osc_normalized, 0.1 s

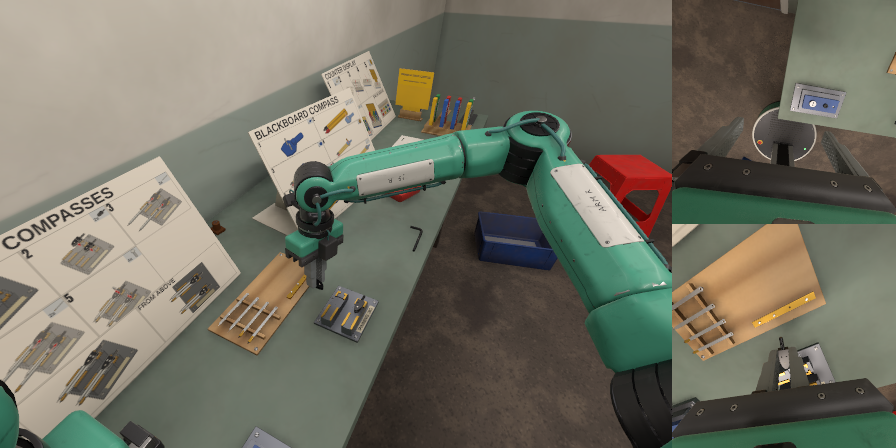R 585 -364 60, -2 9 -100, -28 -96 -8, 14. L 492 92 238, 0 0 -100, 0 -100 0, 110. Base. Camera 325 52 579, 36 -70 -61, -89 -46 0

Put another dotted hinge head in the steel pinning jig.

[-0.059, -0.003, -0.002, 0.006, 0.000, -0.250, 1.00, 0.000, -0.002, 0.000, 0.000, 0.000, 0.000, -1.00, 0.000, 0.000, 0.000]
